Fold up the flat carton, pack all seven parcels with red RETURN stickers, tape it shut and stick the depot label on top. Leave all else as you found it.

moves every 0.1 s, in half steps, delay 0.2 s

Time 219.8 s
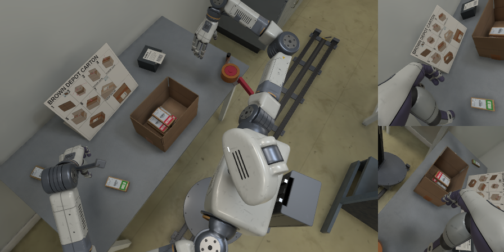C567 R527725440511598514440517422096t515488623i521606624m504607625r488607622l472604602e599693413 L415717297502600492533492406063t515492624i524414625m506414625r490460566l479460559e439706208

hold
hold
E491500
E469501
E437502
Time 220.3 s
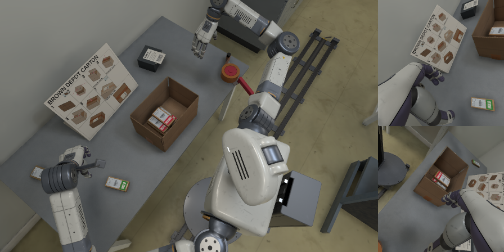C567 R527724440511598514440517422096t515488623i521606624m504607625r488607622l472604602e599693413 L415717297502600492533492406063t515492624i524414625m506414625r490460566l479460559e439706208

E403503
E374504
E355505
E348505
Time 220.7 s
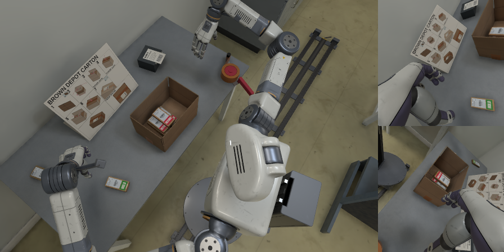C567 R527724439511598514440517422096t515488623i521606624m504607625r488607622l472604602e599693413 L415717297502600492533492406063t515492624i524414625m506414625r490460566l479460559e439706208

E355504
E375504
E404503
E442502
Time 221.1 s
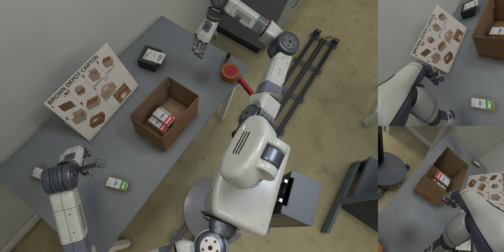C567 R527724440511598514440517422096t515488623i521606624m504607625r488607622l472604602e599693413 L415717297502600492533492406063t515492624i524414625m506414625r490460566l479460559e439706208

hold
hold
hold
hold
